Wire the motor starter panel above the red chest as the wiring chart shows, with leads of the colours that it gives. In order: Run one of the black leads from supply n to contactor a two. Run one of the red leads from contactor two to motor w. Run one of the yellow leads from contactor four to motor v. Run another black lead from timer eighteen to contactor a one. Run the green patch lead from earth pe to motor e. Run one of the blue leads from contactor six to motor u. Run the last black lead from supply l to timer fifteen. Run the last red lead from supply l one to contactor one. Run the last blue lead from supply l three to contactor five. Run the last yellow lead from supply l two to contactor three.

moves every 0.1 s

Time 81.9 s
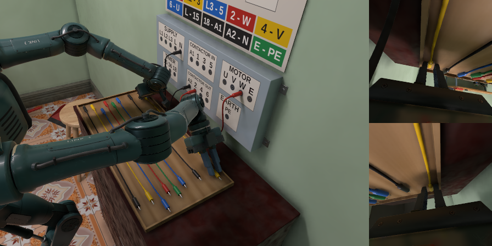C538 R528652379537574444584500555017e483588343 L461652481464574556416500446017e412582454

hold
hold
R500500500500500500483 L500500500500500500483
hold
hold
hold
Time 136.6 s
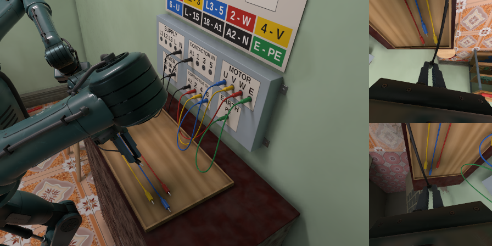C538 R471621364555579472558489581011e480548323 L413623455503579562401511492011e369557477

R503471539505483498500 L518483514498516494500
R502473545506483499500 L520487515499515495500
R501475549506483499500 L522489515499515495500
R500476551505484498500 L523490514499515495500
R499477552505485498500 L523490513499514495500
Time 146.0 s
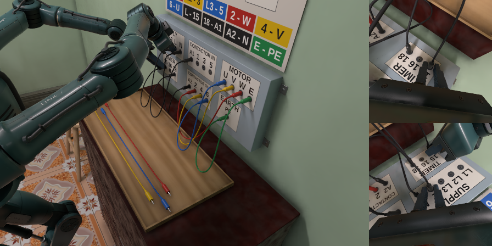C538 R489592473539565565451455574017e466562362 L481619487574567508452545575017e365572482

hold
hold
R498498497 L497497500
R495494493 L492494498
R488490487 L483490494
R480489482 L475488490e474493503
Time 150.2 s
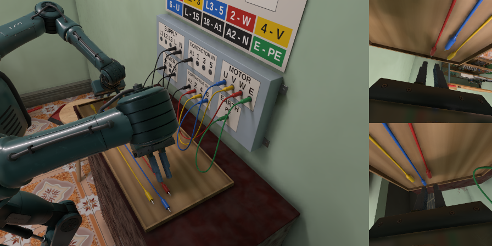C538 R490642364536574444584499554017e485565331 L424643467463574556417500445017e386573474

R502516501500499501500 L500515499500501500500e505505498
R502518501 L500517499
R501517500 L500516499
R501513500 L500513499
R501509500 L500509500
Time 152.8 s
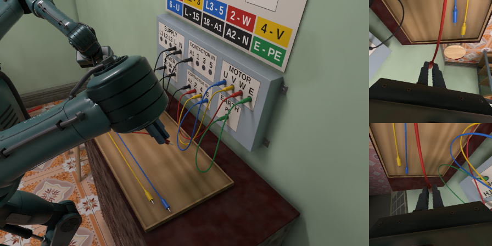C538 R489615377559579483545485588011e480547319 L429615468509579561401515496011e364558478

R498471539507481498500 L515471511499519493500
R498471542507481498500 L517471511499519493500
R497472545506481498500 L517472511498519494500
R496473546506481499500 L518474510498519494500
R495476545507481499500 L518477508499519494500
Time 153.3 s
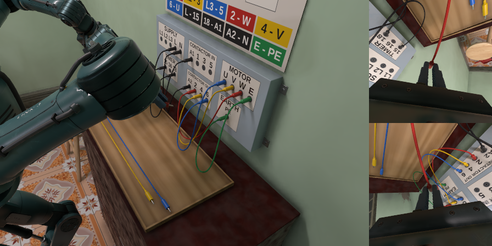C538 R487600399562578513512474596011e477543322 L437600474538578550408527528011e350559480

R495480544507481498500e497498508 L518480507499519493500
R495486542507481498500e499501508 L518485507498519493500
R497490541507481498500e502505507 L518491507498519494500
R500496538507480499500e506510504 L519496507499519494500
R505499535506480499500 L521499508499519494500
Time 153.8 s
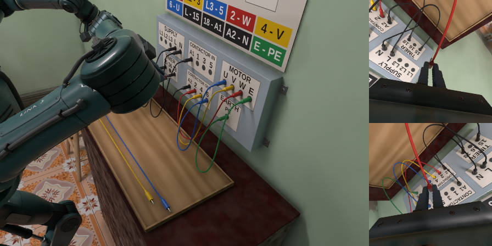C538 R484593418556573540482464591011e477544326 L446593477559574534424536554011e342564481

R512501531506481499500 L525500510498519493500
R518501528507482499500 L528500513498519494500
R525502524506485499500 L529501516499515495500
R528501521504489499500 L530501517500511496500e517501501
R529501518502494500500 L529500517500507497500e522498500
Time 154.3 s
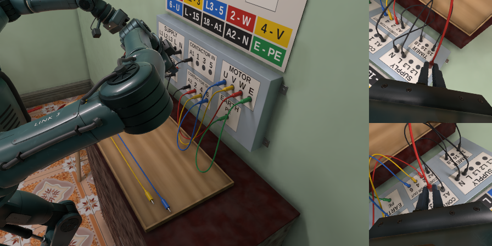C538 R492593433541567562455456578011e482553326 L459593484573568511448544573011e346568483

R527501516501497500500 L526500517e523497499
R521501512 L520500513
R514501508 L514500508
R507499504 L506499504
hold
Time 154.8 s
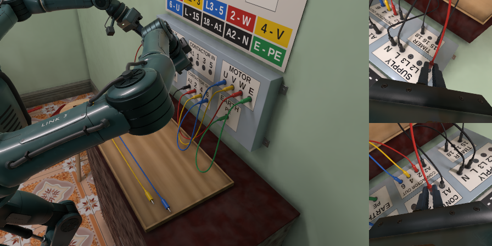C538 R503593440539566564452455575011e482557330 L470593490575566508452545575011e355567482

hold
R499500500 L500500500
hold
hold
hold
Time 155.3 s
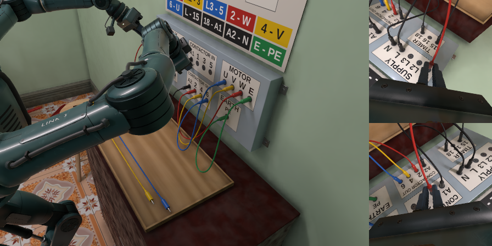C538 R503593440539566564452455575011e482557330 L470593491575566508452545575011e355567482

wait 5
R501500501 L501500501
R502500501 L502500502
R503499502501499500500 L503499502500501500500
R504499502 L504499502
R504499502 L504499502
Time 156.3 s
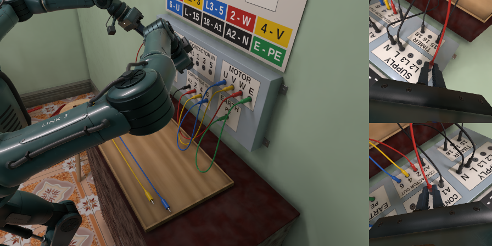C538 R504593441538565565451454574011e483558330 L471593491575566507452545575011e356567482

R504500502 L504500503
R505500503 L504500503
R505500503 L505500503
R505500503 L505500503
R505500503 L505500503
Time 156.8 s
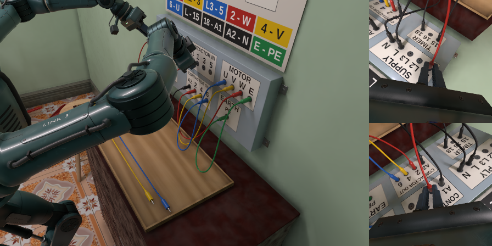C538 R506593442538566565451454574011e482558332 L473593493575566507452545575011e358567482

R507500503 L506500504
R508500503 L507500504
R508500503 L507500504
R509500503 L507500505
R511500504 L508501506
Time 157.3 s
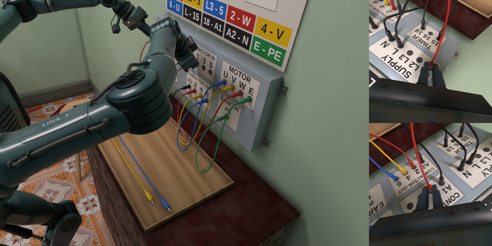C538 R507592443537566565451454574011e482559333 L475593494574567507452545575011e361567482

R512500504 L509501507
R513500505 L510501507
hold
R507500502 L505500504
R505500501 L503500502
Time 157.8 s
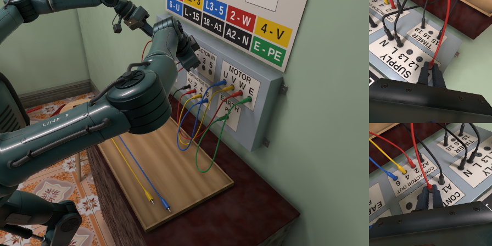C538 R509592444537567565451454574011e482560334 L476593494574567506452545575011e362567481

R503500501 L501500501
R501500500 L500500500
R499500500 L499500499
R499500499
L499500499
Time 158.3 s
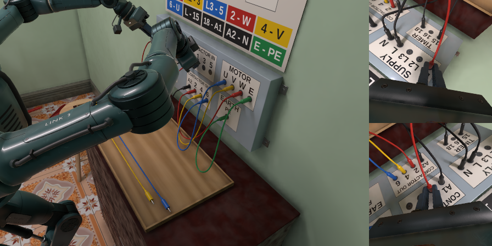C538 R509593444538565565451454574011e482559333 L476593494575566508452545575011e360567482

hold
hold
R499500500500500500510 L499500499500500500510
R500500500500500500506 L499500500500500500506
hold
L500500501
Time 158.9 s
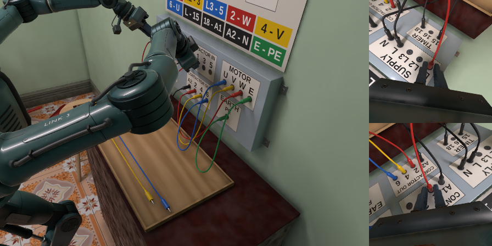C538 R508592444538565565451454574017e482559333 L475593494575566508452545575017e360567482

R500500500
hold
hold
hold
R498497497 L497497499
R495494493 L492494498
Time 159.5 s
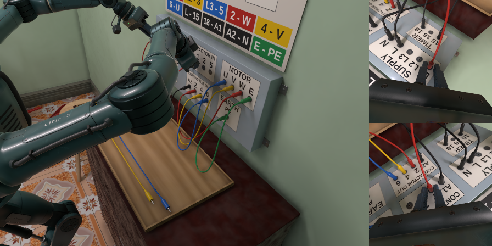C538 R508592444538565565451454574017e482559332 L475593494575566508452545575017e360567482

R487490487 L482490495
R479489481e499485481 L473489490e474495501
R468489476 L464489482
R460490473499501500500 L459490476500499501500
R456491472498504501500 L456491473500496502500
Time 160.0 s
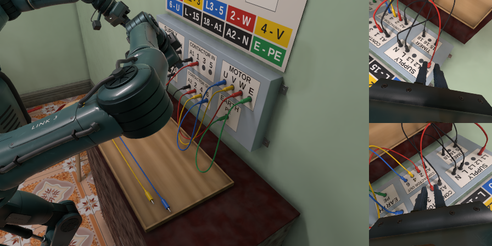C538 R493587431539565565452455575017e482552322 L458587486574566509451545575017e346566482

R455492471497508501500 L455492473500493503500
R457495468496512501500 L455495473500489504500
R462498465495516501500 L457498474501485505500e480496495
R473502463494518502500 L464502478501482506500
R484506462493519502500e489482498 L471506482501481507500
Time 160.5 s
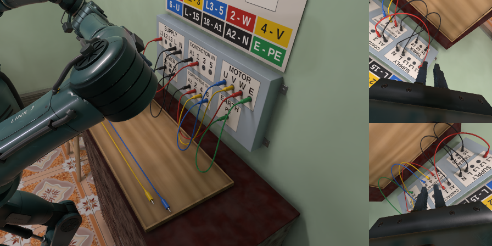C538 R475585413552571548473460588017e477542318 L437586472565571527431540561017e332566480

R495512461493519502500e492487496 L480512486501481507500
R504517460493519502500e496493494 L487516489502481507500
R510521459493519502500 L492521490502481507500
R513525457493519502500 L494524490501481506500
R514528455494519502500 L494528489501482506500
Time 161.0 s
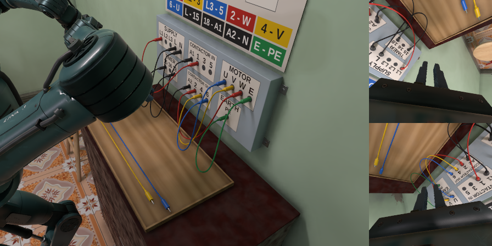C538 R479596392561576520505470595017e475539314 L431596467544577547411529534017e342560480

R515531454494519502500 L493531488501482506500
R515533455493519502500 L493533487501481506500e540489494
R514534456493518502500e506510491 L494535487501481507500
R512535458493518501500e507511493 L495536486501482507500
R511536460494519501500e508514496 L495536486502482506500
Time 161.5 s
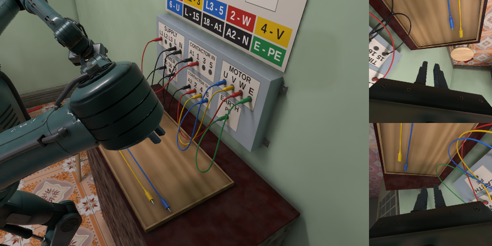C538 R486612372561579494534480592017e479545309 L428612460519579558402519507017e363556478

R509537464494519502500e508516501 L495536486502481506500
R507535468494518502500 L496535486501481506500
R505534474493518501500 L496534487501481506500
R503532479493518501500 L496533490501482506500
R502530484494519501500 L496531493501482506500e529514489
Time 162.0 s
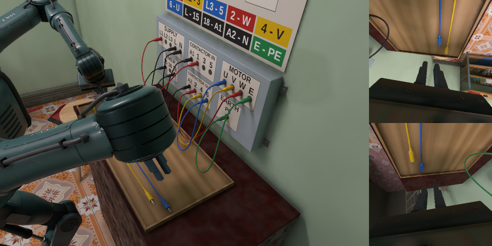C538 R490630356552578466563491577017e484553312 L426630454490578562404508474017e385562473

R501527487494518501500 L495527497501482506500e525505486
R501523490494517502500 L495523500501483505500e519506489
R501519493495515502500 L495519502501485505500e513510494
R501514496497511501500 L496515503501489504500
R501509497498507500500 L497509503501493502500
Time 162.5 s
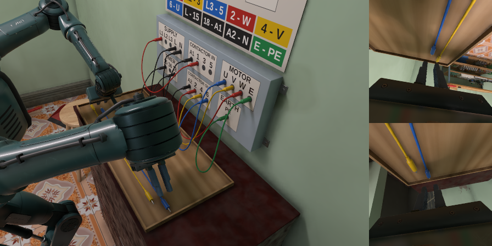C538 R491642352538575446583499556017e486562319 L424642454466575557415500448017e394567468

R500504498499504500500 L498504501500496501500
R500501499
hold
hold
R500504500 L501504500
R500509501500499500500 L501509500500501499500
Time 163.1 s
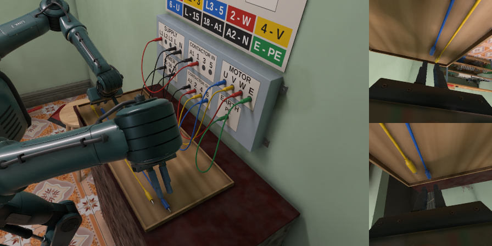C538 R491643351536575444585500553017e486563320 L424643454463574556417500445017e395568468

R500515501 L501515499
R500517501 L501518499
R500516501 L502516500
R500513500 L501513500
R500509500 L500508500
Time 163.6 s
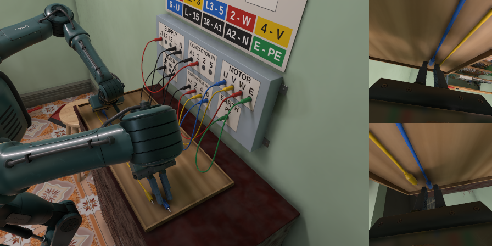C538 R491651351536575444584500554017e487568322 L424651454464574556416500446017e397573468

R500506500 L500506500
L500503500
hold
hold
R500500500500500500483 L500500500500500500483
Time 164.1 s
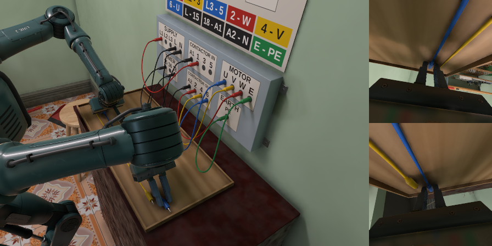C538 R491652351536575444584500554017e487569323 L424652454464574556416500446017e397574468

hold
hold
hold
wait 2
R500495500500499500500 L500495499500501500500
R499489501500498500500 L501488499500502499500
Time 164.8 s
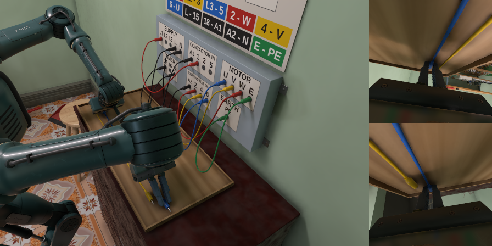C538 R491652351536574444584500554011e487568322 L424652454464574556416500446011e397573468

R498477502501496500500 L501477498500504498500
R497468503502493499500 L501468497499507498500
R497460505504488499500e493471483 L502460496499512497500e486471503
R498458506505485499500e491469479 L503457496499515495500e482468503
R499458508506483499500 L505458498499517494500
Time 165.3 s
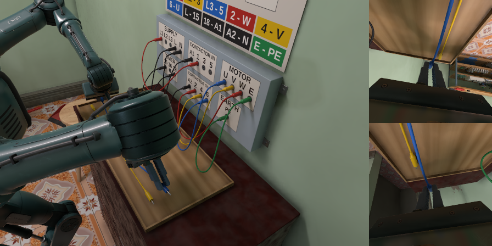C538 R490635353546577455574496568011e485556315 L425635452478577560408505461011e391562469

R500461511506483499500 L507461501499518494500
R502465515505482499500 L509465504499518495500
R504468518505482498500 L511468507499518495500
R505471523506482498500 L514471509499518494500
R505473528506483499500 L516472509498518494500
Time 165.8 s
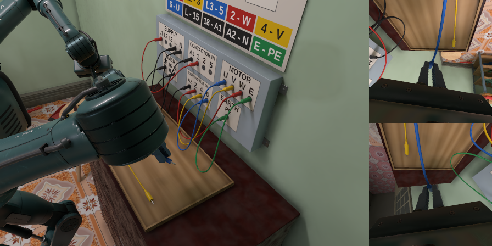C538 R491617362559579480548486586011e481548305 L430617454507579561401515492011e376553473

R504473532506483499500 L518473510499517494500e472493507
R504473536506482498500 L520473510499517494500e474495506
R503472538506482498500 L522473509499518494500e476498506
R502473540506482499500 L523473508498518494500
R502475541507482499500 L523475507499518494500
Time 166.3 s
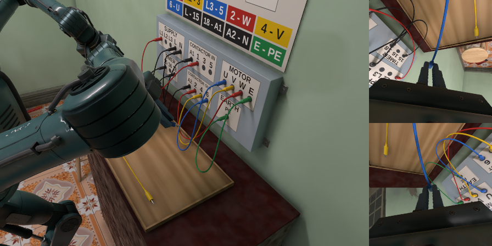C538 R492604378562578505522477595011e479544305 L439604459531578554405524520011e363551476

R502477541507482499500e498496505 L523478506499518494500
R501481540506482498500 L523481505499518494500
R500485539506482498500 L522485505498518494500
R501491537506482499500 L521491505498518494500
R504494535506481499500 L522495505499518494500
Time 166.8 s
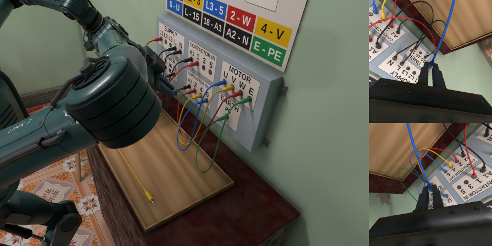C538 R492593399558575533490466594011e479544309 L451594462554575538419534548011e356555479

R507498532507482498500 L523498506499518494500
R511500530507482498500 L525499507499518493500
R516501527506482499500 L526500510499517494500e497511504
R521501524505484499500 L528501513499516494500e502508502
R525501521505487499500 L529501515499513496500
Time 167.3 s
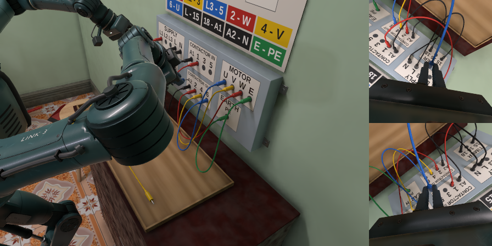C538 R498592416543568559458457580011e483552309 L465593467572568515445543571011e354561481

R528501519504491499500 L528501516499510497500
R528501517502495500500 L527500516
R524500515e501503513 L524500515
R518500511 L518499511
R512499507 L511500508
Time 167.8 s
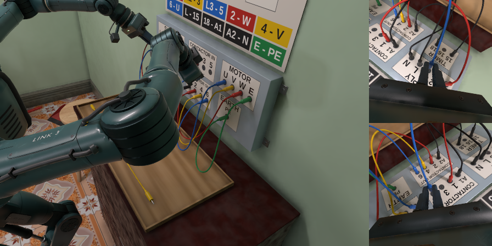C538 R511593425538566565451455575011e485556314 L478593475575566507452546575011e363564480

R505500503 L506499504
L502500501
R500500500
hold
hold
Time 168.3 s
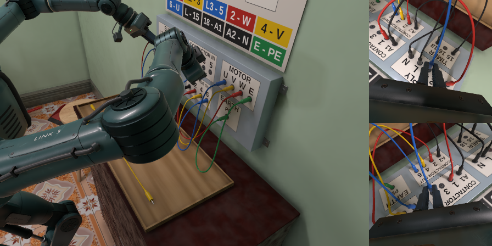C538 R512593425538566565451455575011e485556315 L480593476575566508452546575011e364564480

hold
hold
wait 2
R501500501 L501500501
R502499501 L502500502500501500500
R503499501 L503500503
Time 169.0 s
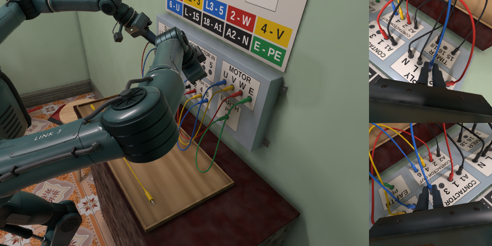C538 R513593426538566565451455575011e485556315 L480593476575566507452545575011e364564480

R504499502 L503499503
R504499502 L504499503
R504500503501500499500 L505500503
R505500503 L505500503
R505500503 L504500502
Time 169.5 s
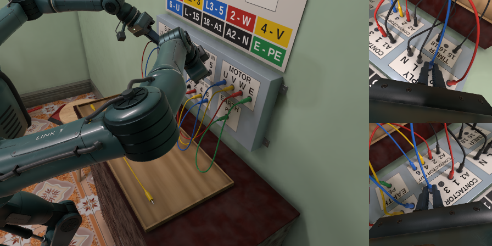C538 R515592427539565565451454574011e485557316 L482593478575566507453545576011e366564480

R505500502 L504500503
R505500502 L504500503
R506499503500500500500 L505500504
R507499503 L506500505
R508500504 L507500505
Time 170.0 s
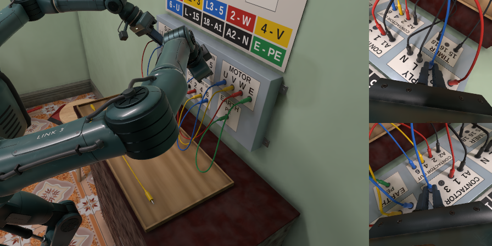C538 R517592428538566565451455574011e485558318 L484593479574567506453546576011e368565480

R508500503 L507500505
R510500504 L508500506
R511500504 L509500507
R512500505 L510500507
L509500507
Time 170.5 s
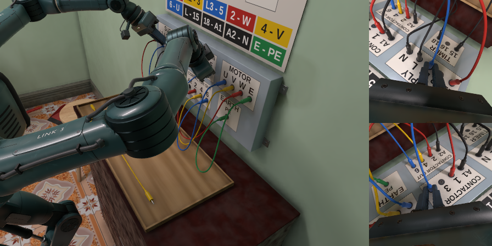C538 R518592429537566565451455574011e485559319 L485593480574567506453545575011e370565479

R507500503 L505500505
R505500502 L504500503e497497500
R503500501 L502500502e496496500
R501500500 L500500500
R499500500 L499500499
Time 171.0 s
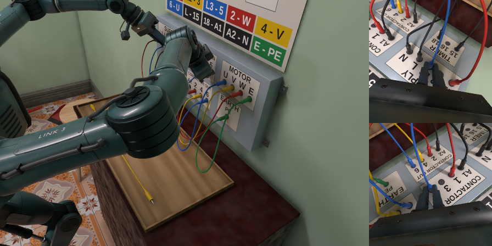C538 R518592429538565565451455574011e485558319 L485593480575566507453546575011e370564479

R498500499
hold
hold
R499499500500499500510 L499499500500500500510
R500499500500499500506 L500499500500500500506
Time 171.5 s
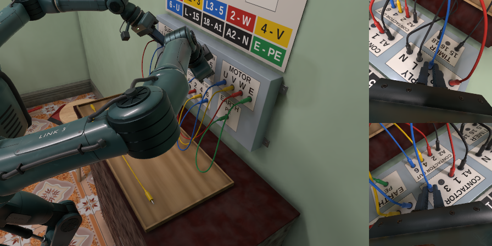C538 R518592429539565565451455574013e485558319 L485593480575566507453545576012e369564479

hold
hold
R500501500
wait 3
R498497497 L497498500
R495494493 L492494499
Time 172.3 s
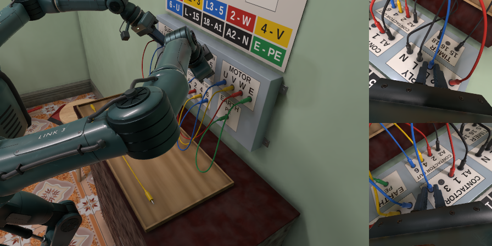C538 R517592429538565566450455574017e485558318 L485593479575566507453545576017e369564479

R487490487 L482490495
R479488481 L473488489
R468489476500501501500 L464489482
R460490473499502501500e493485473 L458490476500499500500e464495503
R456491472498504501500e491482477 L454492473500496501500e464494501
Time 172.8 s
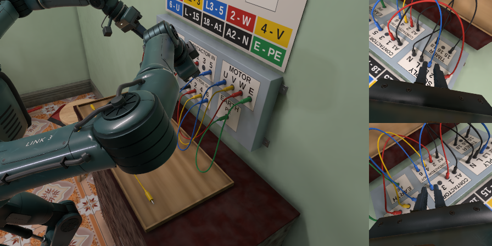C538 R507587420539565565451454574017e483553307 L472588474575566507453546575017e355562481

R455492471497507501500e489481482 L453493472500493503500e469494499
R457496469496512501500 L454496474501488505500e476493498
R460499468495516501500 L455499477501484506500e483491497
R468502468494518502500 L459502483501482506500e490489496
R477506469493519502500 L464506489501482506500
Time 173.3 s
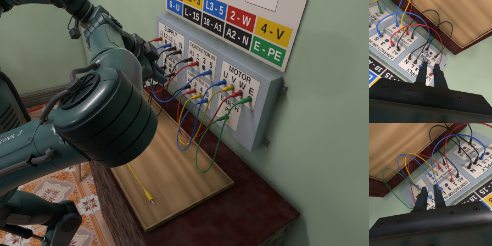C538 R484585402551570551470459586017e477543302 L447586460567570524434541563017e344558480

R487512470493519502500 L471512496501481507500
R495517472493519502500 L477517501501481507500
R499521472493519502500 L480522503501481507500
R501525471493519502500 L480525504501481507500
R501528470494518502500 L480528504502481507500
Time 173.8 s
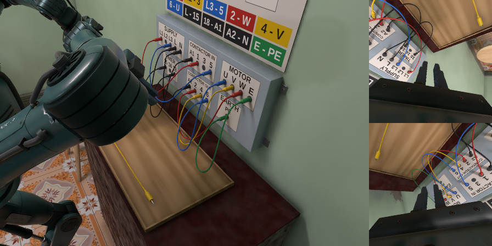C538 R481593388560575526499468595017e475539305 L435593459549576543414532541017e347555479

R501531470494518501500 L480531504502481507500e518495498
R501533470494519501500 L480533503501482507500e518496498
R500534471493519501500 L480534502501482506500
R498536472493518502500 L480536501501481506500
R498537474494518502500e506509517 L482537500501481506500
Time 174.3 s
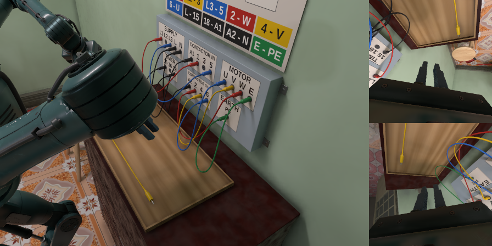C538 R482609373562578497531479593017e478542311 L424610461523579557403521510017e358555478

R497536477494519502500 L484536499501481506500
R496535480494519501500 L485535498502482506500
R496534484494518501500 L486535497502482507500e531511496
R496533486494518502500 L488533497501481507500e530511494
R496530488494518502500 L490530498501481506500
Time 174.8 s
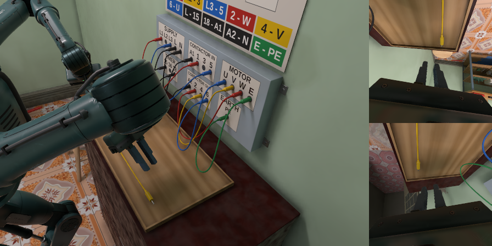C538 R480630361553578466563491577017e481550322 L416630460490578562404509474017e373560477

R497527490494518502500 L491527499501482506500
R498523492494517501500 L492524501501483506500
R499520493495516501500 L493520502501485505500
R500514494496511501500 L495514503501489503500
R501509496498507501500 L497509502500493502500
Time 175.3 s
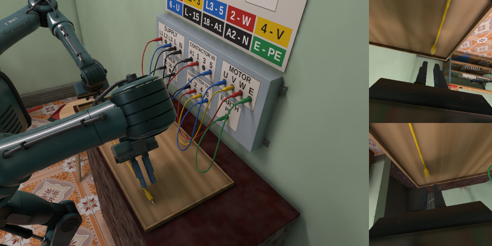C538 R480641357538575445582499557017e484559329 L412642460466575557415501448017e382568475

R501504498 L498504501500496501500
R500502499500501500500
R500500500
hold
R500500501 L501501500
R500504500 L501504499
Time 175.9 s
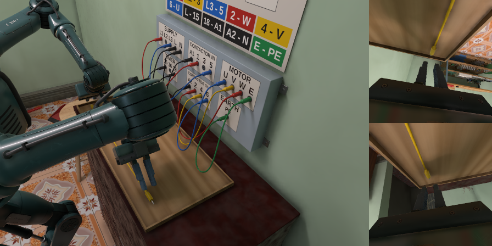C538 R480642357536574444584500554017e484560329 L412643460463574556416500445017e382569475

R499509500 L502509498500501500500
R499515500 L502514498
R499518501 L502517498
R499517501 L502516498e505514500
R499513500500499500500 L501513499e501516502
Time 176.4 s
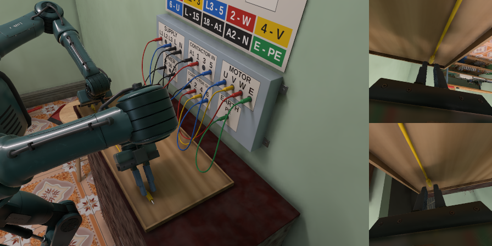C538 R479650357536574444584500554017e484565332 L413650459464574556416500446017e385573475

R500509500 L500508500e499513502
R500506500 L500505500e498509502
Re499499502 Le500503501
L500501500
hold
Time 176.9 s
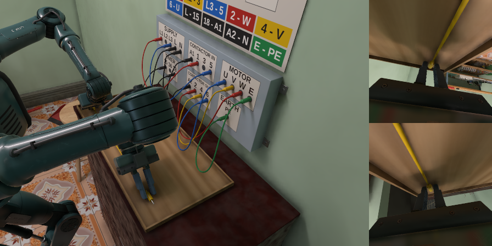C538 R479652357537574444584500555017e484566333 L413652459464574556416500446017e385577476

hold
R500500500500500500483 L500500500500501500483
hold
L500500500500500500500
hold
